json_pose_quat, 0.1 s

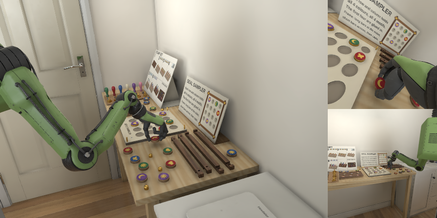R 495 -353 35, 0 0 -100, 72 -70 0, 32, tips 15 17 124, 25 64 126, 7 65 125, -10 40 61. Base. Camera -230 -954 561, 74 56 -39, 58 -81 -7
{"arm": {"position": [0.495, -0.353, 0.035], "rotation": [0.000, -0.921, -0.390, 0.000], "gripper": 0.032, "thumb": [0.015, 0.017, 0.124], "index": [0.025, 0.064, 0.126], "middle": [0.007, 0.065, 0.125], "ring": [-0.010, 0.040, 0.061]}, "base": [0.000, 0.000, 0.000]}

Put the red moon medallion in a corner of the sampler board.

{"arm": {"position": [0.514, -0.331, 0.063], "rotation": [0.001, -0.904, -0.427, 0.000], "gripper": 0.018, "thumb": [0.016, 0.033, 0.121], "index": [0.023, 0.055, 0.123], "middle": [0.006, 0.057, 0.123], "ring": [-0.010, 0.041, 0.058]}}
